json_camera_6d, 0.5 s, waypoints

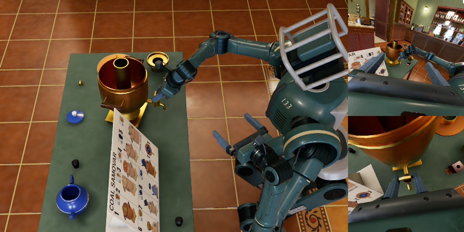R -71 -84 1775, -55 41 73, 27 -74 62, 36. L 178 31 1336, -54 -60 60, 84 -43 33, 110. Base. Camera 1462, 0 -65 -76
{"right": {"position": [-0.071, -0.084, 1.775], "rotation": [-0.792, -0.534, -0.296, 0.267, -0.738, 0.619], "gripper": 0.036}, "left": {"position": [0.178, 0.031, 1.336], "rotation": [-0.059, -0.679, -0.732, 0.841, -0.429, 0.330], "gripper": 0.110}, "base": [0.000, 0.000, 0.000]}

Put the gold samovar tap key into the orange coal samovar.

{"right": {"position": [-0.070, -0.079, 1.782], "rotation": [-0.792, -0.535, -0.296, 0.268, -0.738, 0.619], "gripper": 0.001}, "left": {"position": [0.178, 0.031, 1.335], "rotation": [-0.059, -0.679, -0.732, 0.841, -0.428, 0.330], "gripper": 0.110}, "base": [0.000, 0.000, 0.000]}
